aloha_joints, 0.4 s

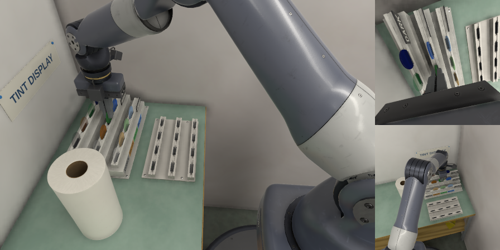R joints 33 62 57 0 62 -122, 554 -318 90, 0 1 -100, -100 1 0, 2. Torso joints 486. Base. Camera 317 182 563, 2 -71 -71, -100 -6 3
[0.575, 1.075, 0.987, 0.005, 1.086, -2.134, 0.02, 0.486, 0.000, 0.000, 0.000]

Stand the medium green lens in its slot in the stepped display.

[0.575, 1.091, 0.985, 0.004, 1.072, -2.134, 0.00, 0.486, 0.000, 0.000, 0.000]
